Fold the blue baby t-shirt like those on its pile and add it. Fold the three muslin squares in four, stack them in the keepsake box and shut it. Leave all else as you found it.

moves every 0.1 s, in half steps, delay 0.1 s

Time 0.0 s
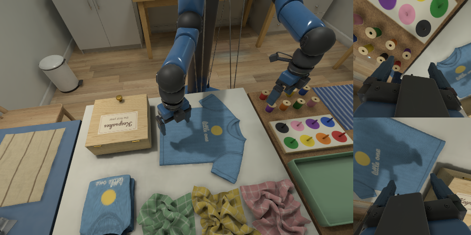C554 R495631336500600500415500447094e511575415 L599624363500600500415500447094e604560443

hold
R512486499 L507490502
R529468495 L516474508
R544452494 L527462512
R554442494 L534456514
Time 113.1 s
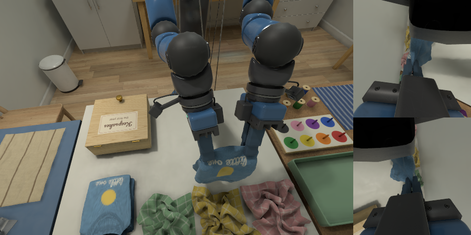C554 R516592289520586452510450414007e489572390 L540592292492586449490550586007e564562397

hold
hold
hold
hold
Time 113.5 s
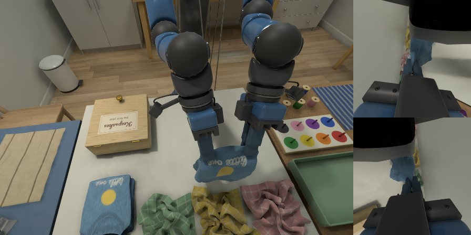C554 R516592289520586452510450414007e489572390 L540592292492586449490550586007e564562397

hold
hold
hold
hold
hold
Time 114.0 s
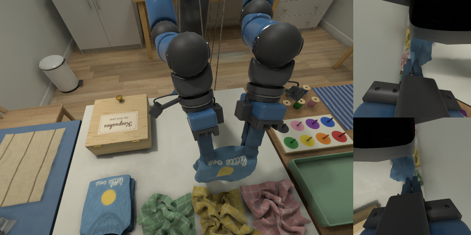C554 R516592289520586452510450414007e489572390 L540592292492586449490550586007e564562397

B501495500
B503486500
B505475500
B508465499
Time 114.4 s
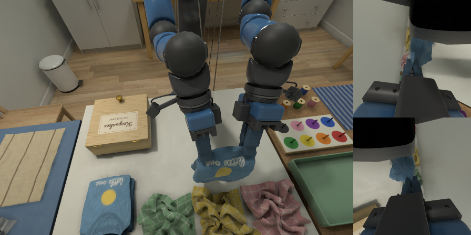C554 R514592289519586452511450414007e487572389 L538592291491585449489550586007e561562397

B510456499
B511449499
B512444499
B513440499
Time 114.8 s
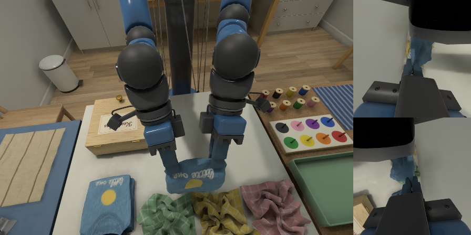C554 R492592281519586452510450414007e469572383 L517593284492586449490550586007e544562390

B514437499
B514436499
B514435499
B513436499
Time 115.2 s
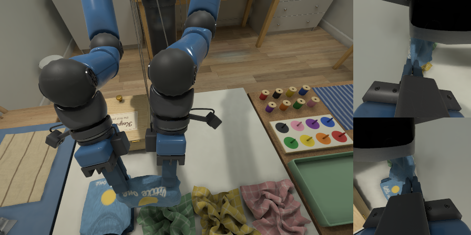C554 R465592272519586452510450414007e442572374 L489592274491586449490550586007e517562381

B513440499
B512446498
B511452499
B509459499
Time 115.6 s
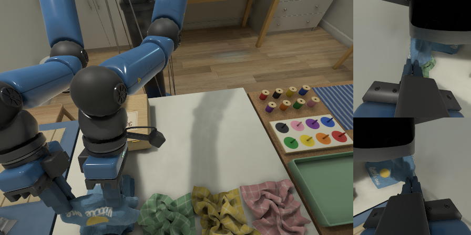C554 R438593263519586452509450414007e416572365 L463592266492586449491550586007e490562372

B507468500
B505477499
B503487500
hold
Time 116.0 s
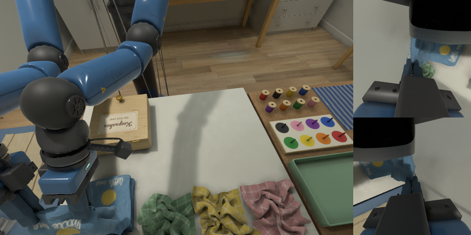C554 R425593258519586452509450414007e401572360 L450593261492586449491550586007e476562366

hold
hold
hold
hold
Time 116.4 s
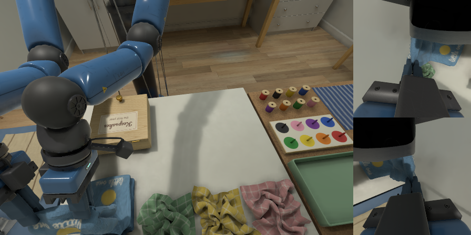C554 R427592259519586452510450414007e401572360 L451592261491586449490550586007e475562366

hold
hold
hold
hold
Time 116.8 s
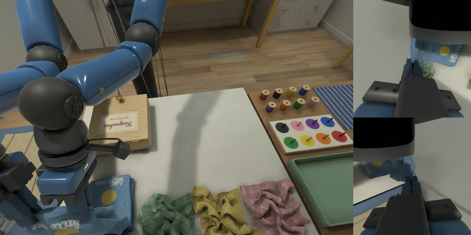C554 R426592258519586452509450414007e400572360 L450592261491586449491550586007e475562366

hold
hold
hold
R505506486494500499500 L505504486494500499500
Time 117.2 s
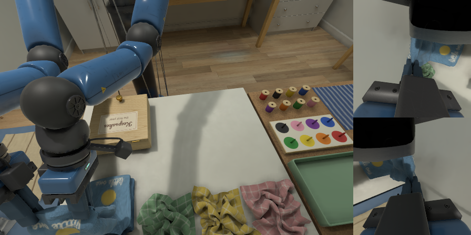C554 R426592259519586452509450414007e400572359 L450592261491586449491550586007e475562366

R513510470489498499500 L512510473489498499500
R519514463487498500500 L518516464489498499500
R520516460487498500500 L518518461487498500500
R516520462487498500500 L516520462487498500500
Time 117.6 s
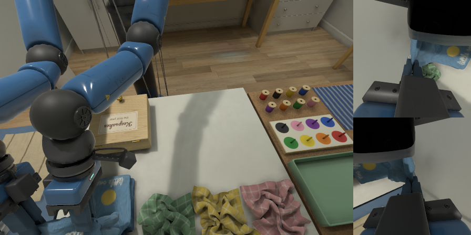C554 R429595252520582446510444418007e401571359 L453595255493582443491556582007e476561365

R513522467489500499500 L514524469489498499500
R510530477489500499500 L512528476489500499500
R507536482490500500500 L508536481492500499500
R506540488492500499500 L506540488492500499500
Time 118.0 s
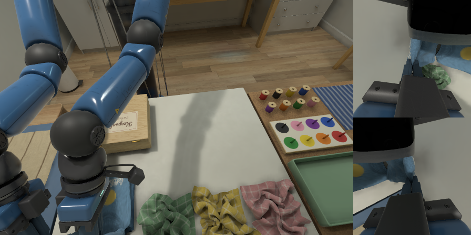C554 R432600246521578441510438422007e402569358 L456600249494578437491562578007e477559364

R504536492493500498500 L502534493493500500500
R500528503 L501528504
R498516514 L498514514
R497508525498500501500 L497510525
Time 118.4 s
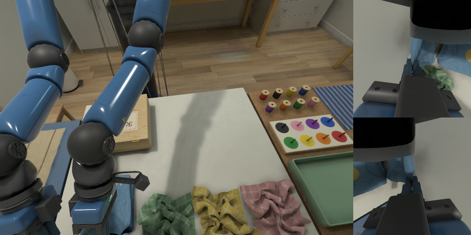C554 R432608244522575437509435425007e402571359 L457608247494575434491565575007e477560364

R496506534 L496508534499500498500
R495508539 L496508538
R495510539 L495510539
R495514536 L496514538
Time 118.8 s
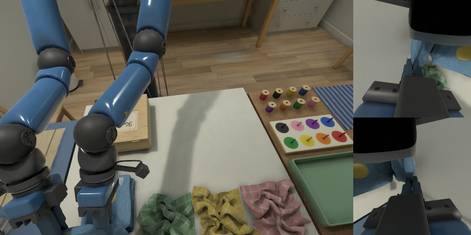C554 R431610252521575437509434425007e401577365 L456611255494575434491566575007e478569370

R497520535503500500500 L497520535501500502500
R496526538 L495526536
R496530538 L495530536503500500500
R496532538503500500500 L495532539
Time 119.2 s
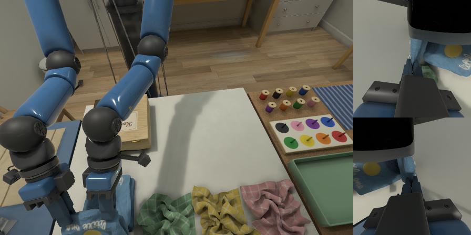C554 R430615260521576438509435424007e400584372 L455616263493575434491565575007e478577378

R495532539 L495532539503498500500
R495534539 L495534539
R495536539503498500500 L496534538503500500500
R496534541 L496534541
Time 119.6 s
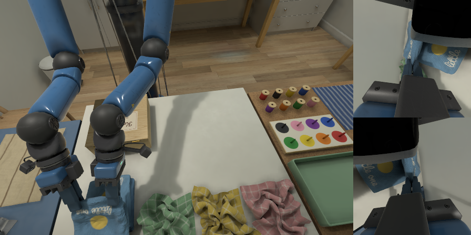C554 R429623269521577439509436423007e398589380 L453623271494577436490563577007e479583385

R496534541504500499500 L494534542503500500500
R497534542506500501500 L496536544506500501500
R494534542504500502500 L496534541506500501500
R495532539504500502500 L495530536506500501500
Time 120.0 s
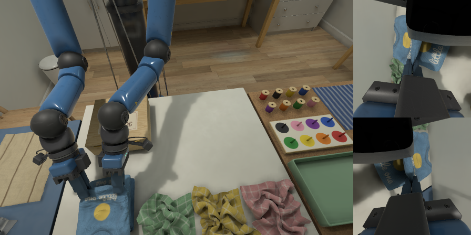C554 R428631278521579442510439421007e397594388 L452631281493579438490561579007e480588392

R497526532506500501500 L497528532
R498520524 L498522527503500500500
R497518520 L499516521
R496514518 L498512517
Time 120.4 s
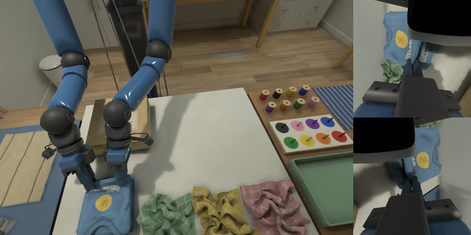C554 R428636284521580444510441420007e396597394 L452636287493580440490559580007e480592398

R498512517503500500500 L497512515503500500500
R500508513 L497508512
R499506508 L500506510
R499504506 L502504506
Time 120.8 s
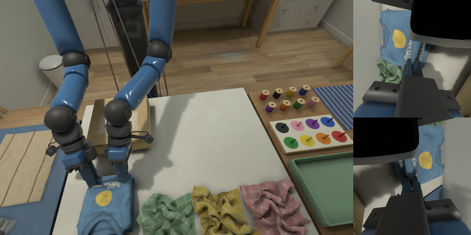C554 R427639287521581445510442419007e395598397 L451638290493581442490558581007e481593400

L500502503
hold
L500500500
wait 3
R497498500
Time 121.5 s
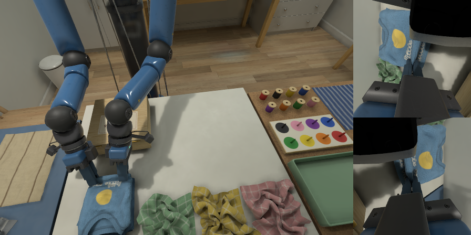C554 R427639288521581445510442419007e395598397 L451639291493581442490558581007e481593401

hold
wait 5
R500500500500500500513 L500500500500500500513
hold
hold
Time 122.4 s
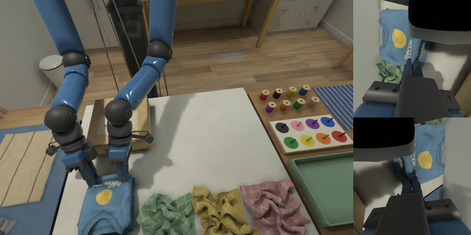C554 R427639287521581445510442419007e395598397 L451639291493581442490558581007e481593401

hold
R500498503 L498498501
R499498506 L499496506
R499498511 L499496511
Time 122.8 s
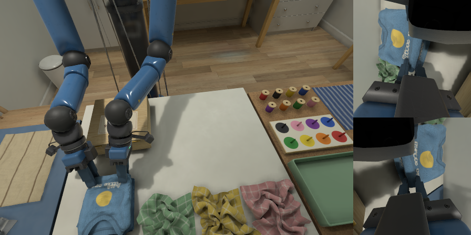C554 R427639288521581445510442419020e395598397 L451639291493581442490558581020e481593401

R498494517 L498494517
R499490518 L496492518
R499490518 L499492518
R499486516 L499486516
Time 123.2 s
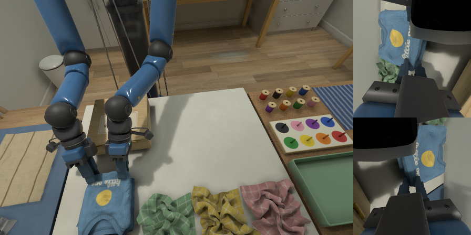C554 R426638291521581445510442419020e394599400 L451638294493581442490558581020e481595403

R499478511 L497476512
R499468508 L497468510
R498458507 L499458506
R498450504506500501500 L501450504506500501500
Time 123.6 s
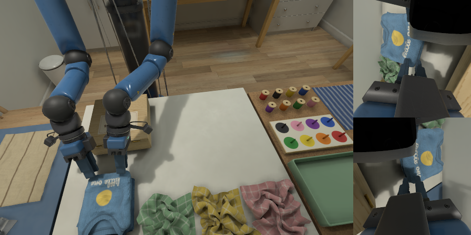C554 R426634293521581445510442419020e394600402 L450634296493581441490558581020e482596405

R494442499518502504500 L506442501517498499500
R488436494526502508500 L515436496527498499500
R480432490529502508500 L521432494532498499500
R477436490530502507500 L525436496532498499500
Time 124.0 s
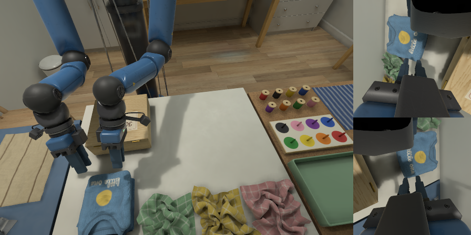C554 R425621294518587454511452413020e396596394 L452621297493587451489548587020e480592398

R480442493532502509500 L522442499532498499500
R484456495526500508500 L517456499527498499500
R493476498514500502500 L509476498
L503494500
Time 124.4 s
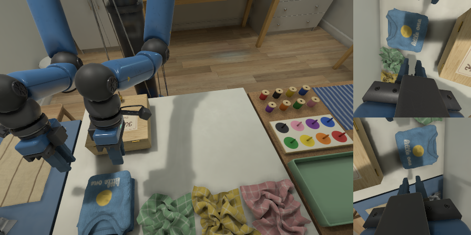C554 R420608292512596473512472405020e398588377 L456608296495596471488528595020e479583384

L500500503500500500500
hold
hold
R502500499502516499506 L514500499502484503506
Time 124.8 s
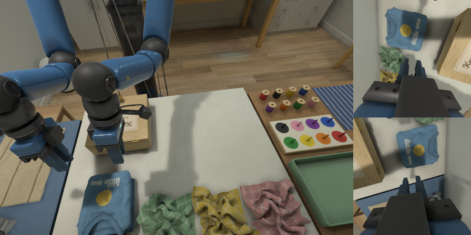C554 R420608292512596475512474404020e398587376 L457608296495596473488526596020e479582383

R504502499503532498512 L530502500504470505512
R507502500505536496500 L540502502502464506500
R510502500505536494519 L544502504503462508510
R510502500505536494500 L545502503503462508500
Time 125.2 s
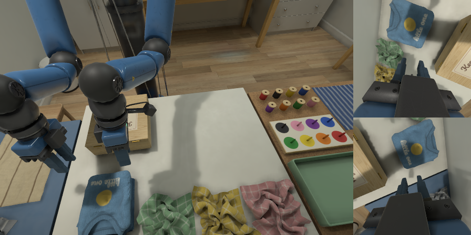C554 R421608292509597476493476403032e399587376 L462608296497596474470524592032e481583384

R510502500504536495506 L543502500502464506507
R510502500504536495500 L538502501504464505500
R510502500504536495507 L531502501504464505507
R508502501505538496500 L524502502502464506500
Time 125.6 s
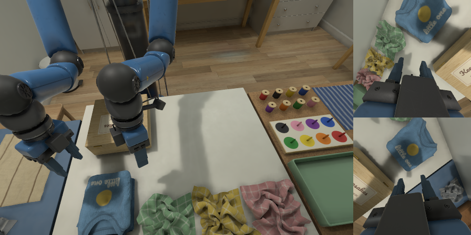C554 R423609292507597476466480408045e401586375 L471609297499597475444520581045e484583384

R511504501506538495507 L520504503503464508507
R513504500505536494500 L517504502505464506500
R513504500504536495507 L517504502504464505507
R516504501504536495500 L514504502502462506500
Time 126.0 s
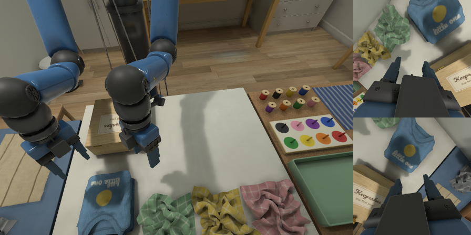C554 R425609292505598478443485419059e403585374 L476610297500597478426515565059e486583383

R516504501504536495507 L514504502502462506507
R517504502505536494500 L514504502504464505500
R517504502505538494507 L511504501505464506507
R516504501504538495500 L508504501503464508500
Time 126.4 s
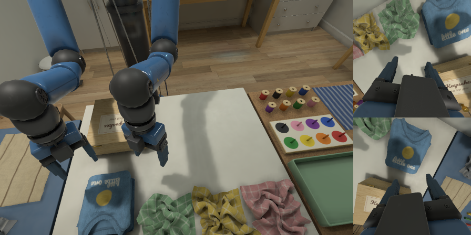C554 R429611292503598481420491440073e405584373 L479611297502598481408510538073e487583383

R514504502504536495507 L508504501502464506507
R513502500505536494500 L510504503502464506500
R511502501505536494507 L508502501502462506507
R511502501505536496500 L507502500505462506500
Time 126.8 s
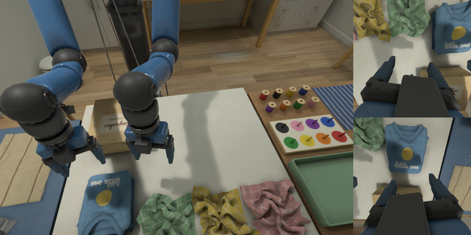C554 R432612292502599484406496465087e406582372 L481612298502599483401504512087e488582382

R508502501505534496500 L506502501505466506500
R503500500502522496500 L504500502502480503500
R500500500
hold
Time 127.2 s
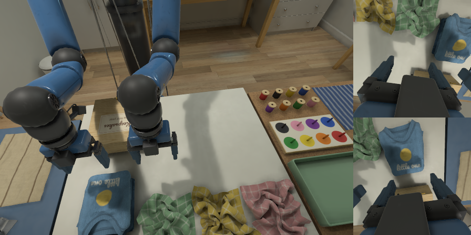C554 R434612292501599486401500488094e407581371 L483612298502599487401500488094e489581381

hold
hold
hold
L500500500 B500503500
B500513500
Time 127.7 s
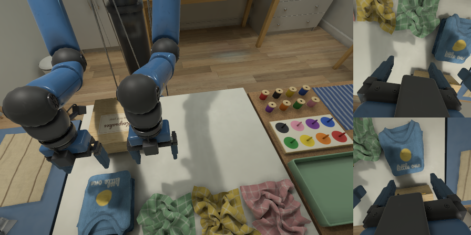C554 R434612292502599486401500488094e407581371 L482612298502599487401500488094e488581381

B501527500
B501540500
B501549501
R511498501 B501555501
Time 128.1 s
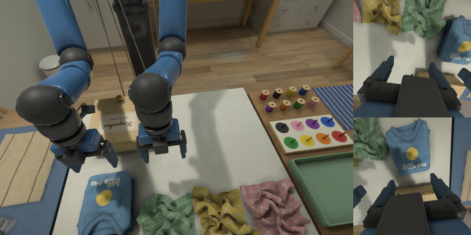C554 R443612293502599486401501488094e417581372 L491612299503599487401501488094e498581382

B501556501
B501552500
B501544500
B501534500
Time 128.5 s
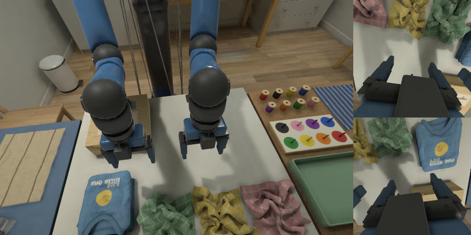C554 R469612295501599486401500488094e442581374 L518612301502599487401500488094e523581384

B500522500
hold
hold
hold
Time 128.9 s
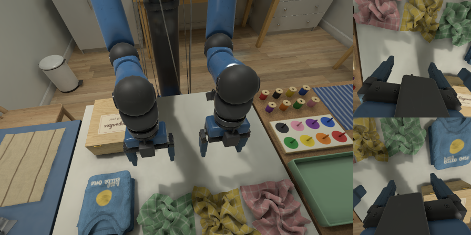C554 R480612297501599486401499488094e453581376 L529612302501599487401500488094e534581385

hold
hold
hold
R490494503494496499494 L487504483496498501489 B500500500
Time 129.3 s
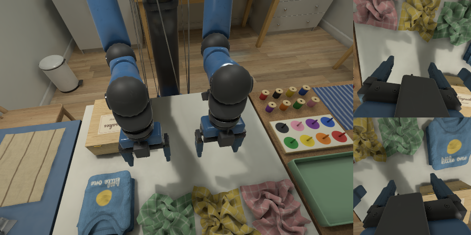C554 R478612296502599486401500488094e452581375 L526612302502599487401501488094e533581385

R471490505489490499489 L466508463488496501477
R459490506489488499500 L456510456486496498500
R462488506489488499483 L456512456486496498466
R466488506487490500500 L459510456486496501500
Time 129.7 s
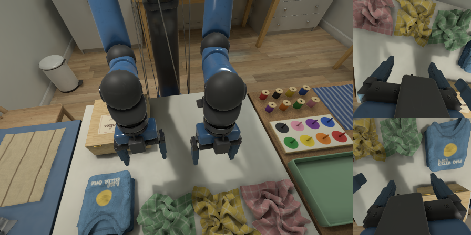C554 R473611297504598480402500482089e449584379 L521614296503598480401500486089e530579383

R469488506487490500495 L464510457486496501474
R469488506489490499500 L464512457486496501500
R466490506489488499494 L462510456486496501489
R464490505487488500500 L459510456486496501500
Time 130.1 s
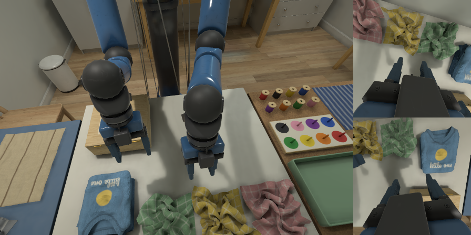C554 R467608298506596472403499475072e444589384 L514616287503596472401498483048e526576380

R465488507487490500494 L459510456486496501489
R466488506489490499500 L460510458487496500500
R471490505489490499500 L465508461487496500500
R482494503 L479504476
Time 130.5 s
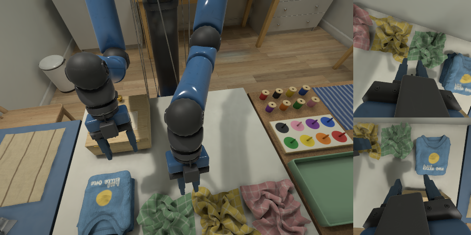C554 R458605299510592463406497466060e440592389 L504619276504592461402496480026e521570376

L494502492496500501500
hold
hold
hold
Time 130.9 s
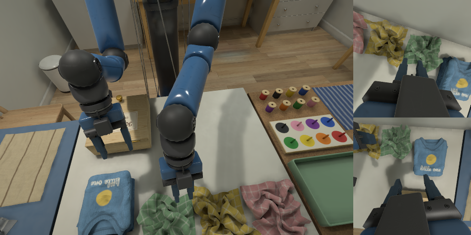C554 R456605300511591461407496464060e438593390 L501620273505590458402495479026e519568375

hold
R498504501 L498502501
R498514501e500516500 L498514501e499514498
R500530500500498500500e500532500 L500532500e499532498
